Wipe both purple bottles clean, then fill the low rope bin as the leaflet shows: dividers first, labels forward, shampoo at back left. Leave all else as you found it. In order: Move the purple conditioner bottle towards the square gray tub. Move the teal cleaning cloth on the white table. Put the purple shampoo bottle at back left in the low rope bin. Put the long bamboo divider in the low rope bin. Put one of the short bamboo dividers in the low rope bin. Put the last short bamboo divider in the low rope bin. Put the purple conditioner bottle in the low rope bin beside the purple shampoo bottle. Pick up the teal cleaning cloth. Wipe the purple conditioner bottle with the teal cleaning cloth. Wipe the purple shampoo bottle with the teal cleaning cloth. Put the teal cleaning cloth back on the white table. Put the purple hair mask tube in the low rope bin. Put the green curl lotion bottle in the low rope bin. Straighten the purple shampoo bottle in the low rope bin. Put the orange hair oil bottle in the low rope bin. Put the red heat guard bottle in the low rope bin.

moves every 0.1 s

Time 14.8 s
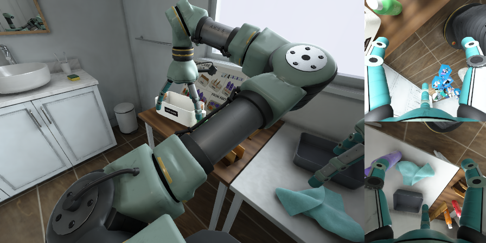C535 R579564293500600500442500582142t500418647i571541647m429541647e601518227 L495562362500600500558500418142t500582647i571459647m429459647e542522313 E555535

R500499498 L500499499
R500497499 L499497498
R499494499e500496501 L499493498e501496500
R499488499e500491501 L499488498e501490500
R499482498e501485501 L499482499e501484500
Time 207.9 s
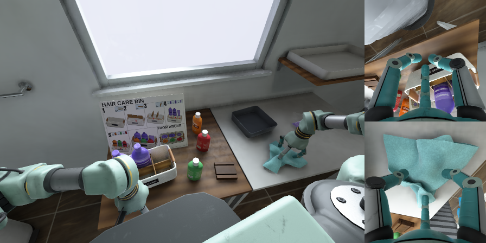C546 R628669355500600500509500400073t500455646i539523647m461522647e619563303 L459642286501600499407501464017t500516646i515492647m486492646e389587276 E477546

R499524498
R499516498
R499507499
R500502499
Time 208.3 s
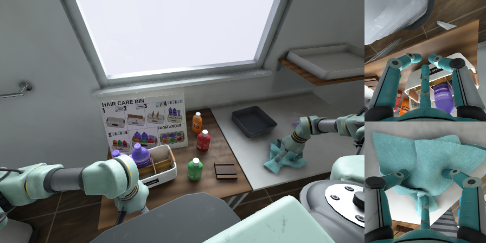C546 R629675355499600500509500400074t500455646i539522647m461523646e617567306 L459642286501600499407501464017t500516646i515492647m486492646e389587276 E477546

hold
hold
Rt500504501i496498500m503498501
Ri496497500
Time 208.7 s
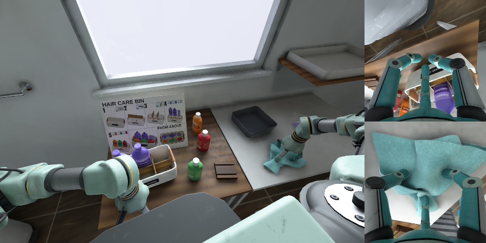C546 R629675355499600500509500400073t500456646i538522647m461523646e617567306 L459642286501600499407501464017t500516646i515492647m486492646e390587277 E477546

Rt500505500i496497500m504497501
Rt500506500i495497500
R500502499t500506500
Rt500505500i495498500m504497501
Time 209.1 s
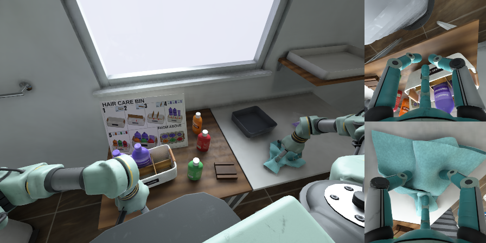C546 R629675355499600499509500400064t500463647i534519647m462522646e617567307 L459642286501600499407501464017t500516646i515492647m486492646e390587277 E477546

Rt500506500i495497500m500500501
Rt500506500i495497500
Rt500506500i495497500
Rt500506500i495497500
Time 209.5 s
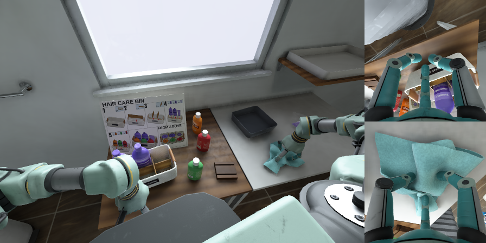C546 R629675355499600499509500400056t500470647i529517647m461523646e617567306 L459642286501600499407501464017t500516646i515492647m486492646e390587277 E477546

Rt500506500i495497500
Rt500506500i495497500
Rt500506500i495497500
Rt500506500i495497500
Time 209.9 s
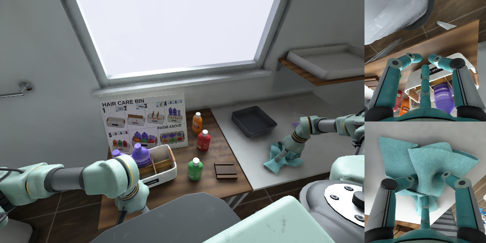C546 R629675355499600500509500400047t500478647i524514647m461523646e617567306 L459642286501600499407501464017t500516646i515492647m486492646e390587277 E477546

Rt500506500i495497500
Rt500506499i495497499
Rt500506499i494497499
Rt500506499
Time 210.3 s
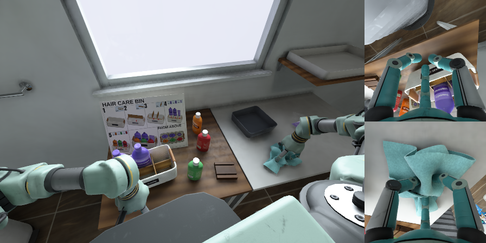C546 R629675355499600500509500400039t500484647i520511647m461523646e617567306 L459642286501600499407501464017t500516646i515492647m486492646e390587277 E477546

Rt500505500i495497500
Rt500505500i495497500
Rt500505500i495496500
Rt500506500i494495499
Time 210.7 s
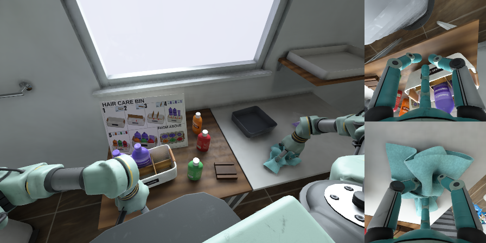C546 R629675355499600500509500400035t500488648i517511648m461523646e617567306 L459642286501600499407501464017t500516646i515492647m486492646e390587277 E477546

Rt500507499i498498498
Rt500507496i490493495m507496499
Rt500517490i477485487m521487495
Rt500524483i467479476m533481487
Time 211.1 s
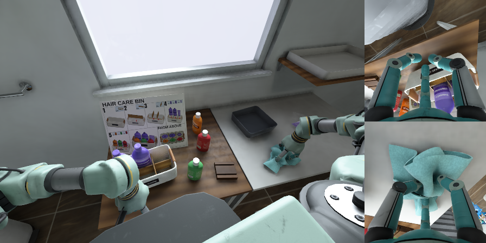C546 R629675355499600500509500400027t500493646i515511647m467520645e617567306 L459642286501600499407501464017t500516646i515492647m486492646e390587277 E477546

R500500499t500525483i466478473m531482487
R500491498t500525483i466477473m521488490
R500479498501499499500m517490492
R499465498
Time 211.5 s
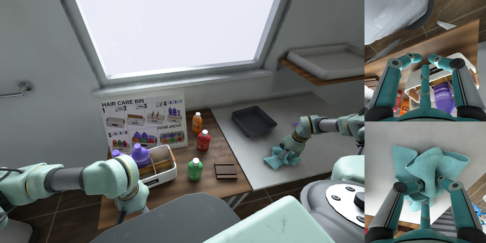C546 R629673355500600500510500400013t500496645i513512647m481511641e618565304 L459642286501600499407500464017t500516646i515492647m486492646e389587276 E477546

R499455498
R499450498t500525483i466476473m517490491
R499449498
R499449498
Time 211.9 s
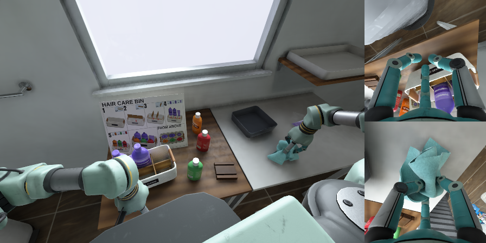C546 R628657355501600501510501401013t500496645i513512647m481511642e624558296 L459642286501600499407501464017t500516646i515492647m486492646e389587276 E477546

R499452499i466475472
R499466499t500525483
hold
Ri465475472
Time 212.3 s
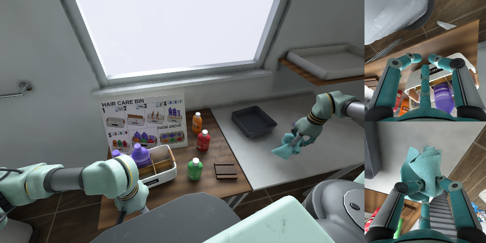C546 R628645355501600501510501401013t500496646i513513647m481512642e627555290 L459642286501600499407501464017t500516646i515492647m486492646e389587276 E477546

hold
Rt500526483
Rm518489490
Rt500526482
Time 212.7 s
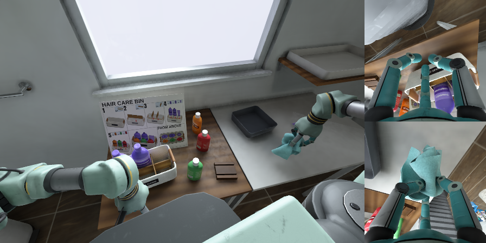C546 R628645355500600501510500401013t500497646i513513648m481512642e627555290 L459642286501600499407501464017t500516646i515492647m486492646e389587276 E477546

Rt500526482i464474471
hold
hold
Ri464473470m519488490
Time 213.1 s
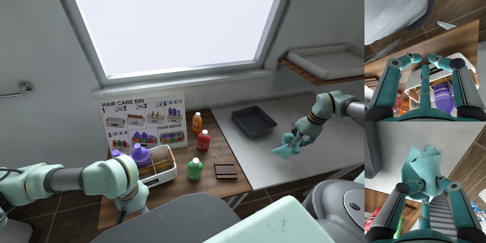C546 R628645355500600501510500401013t500497646i513513648m481512642e627555290 L459642286501600499407501464017t500516646i515492647m486492646e389587276 E477546

hold
Rt500527481m519488489
hold
L498494505500505500500t500508500i505496500m494496500
L495483522500516500500t500513500i510494500m489493500
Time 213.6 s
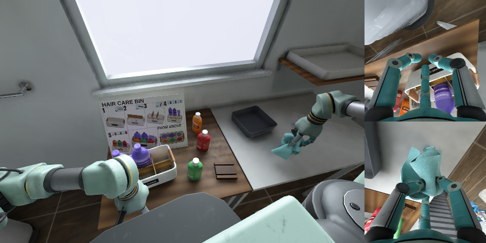C546 R628645355500600501510500401013t500497646i513513648m481512643e627555290 L459642287501600499406500465020t500518646i516491647m485491646e389587276 E477546

L492472539500528500500m490494500
L490468547501536499500e502482509
L490469546501541499500e504488508
L491472543501544500500e506493508
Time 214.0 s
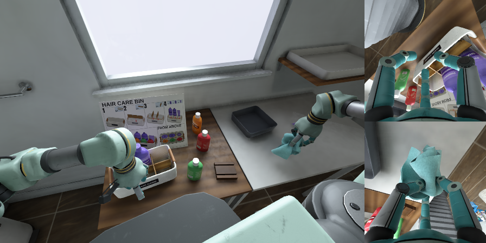C546 R628645355500600500510500401013t500497646i513513648m481512643e627555290 L456632302501600499400501504041t500529646i525486647m475486646e389581279 E477546

L491474541501546500500e510494510
L491475540501547500500e512497510
L491476540501547500500e515499511
L491479542501546500500e518501512
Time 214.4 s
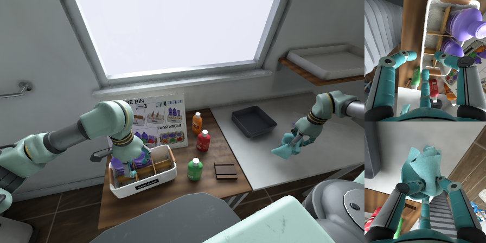C546 R628645355500600501510500401013t500497646i513513648m481512643e627555290 L452623317501600499418501558042t500529646i525486647m475485647e393579283 E477546

L491483546501544500500e523503514
L489488552501541500500e526500516
L490492548501533500500e526502514
L493496531502520500500e518500510
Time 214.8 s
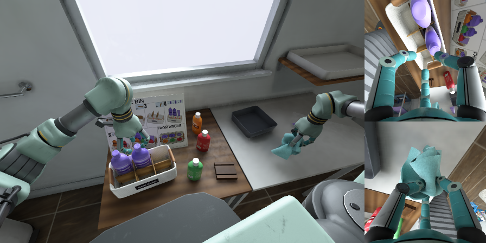C546 R628645355500600500510500401013t500497646i513513648m481512643e627555290 L449618335501600499457502590042t500529646i525486647m475485647e400579288 E477546

L496498512e509502504
hold
hold
hold
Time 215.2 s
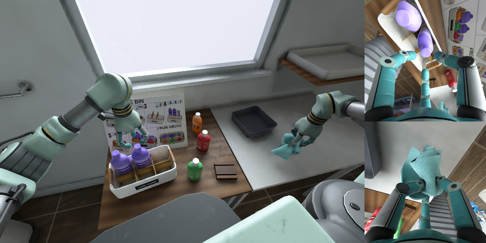C546 R628645355500600501510501401013t500497646i513513648m481512643e627555290 L448618338500600500464500593042t500529646i525486647m475485647e402579288 E477546

L500499498500500500500
L500500499
L500507499
L499517500
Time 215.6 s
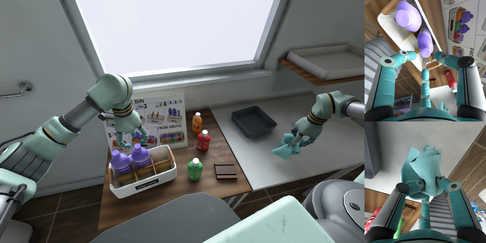C546 R628645355500600500510500401013t500497646i513513648m481512643e627555290 L448619338500600500464500593042t500529646i525486647m475485647e402580288 E477546

L499524499500500501500
L499525499
L499523499
L499521499
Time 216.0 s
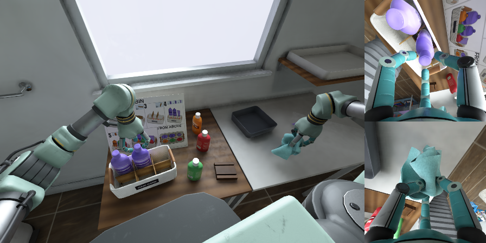C546 R628645355500600500510500401013t500497646i513513648m481512643e627555290 L448628339500600499464500593042t500529646i525486647m475485647e404587286 E477546

L500515498
L500507498
hold
hold
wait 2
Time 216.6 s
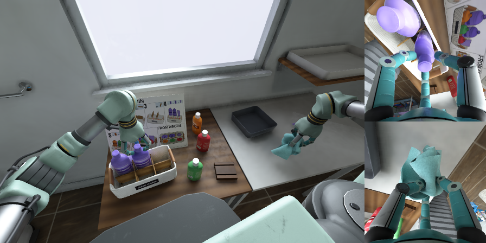C546 R628645355500600501510500401013t500497646i513513648m481512643e627555290 L448632339499600500464500593042t500529646i525486647m475485647e405590285 E477546

hold
L499498498
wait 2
Lt500496500i495503500m504502500
hold
Lt500496500i495503500m504502500
Lt500496500i495503500m504503500
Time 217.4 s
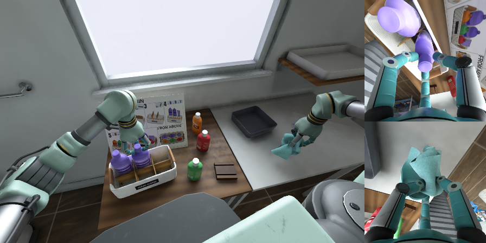C546 R628645355500600501510500401013t500497646i513513648m481512643e627555290 L448632339499600500464500593033t500525646i520488647m478487647e405590285 E477546

Lt500496500i495503500m504503500
Lt500496500i495503500m504503500
Lt500496500i499500499m504502500
Lt500496500i500500499m501500500
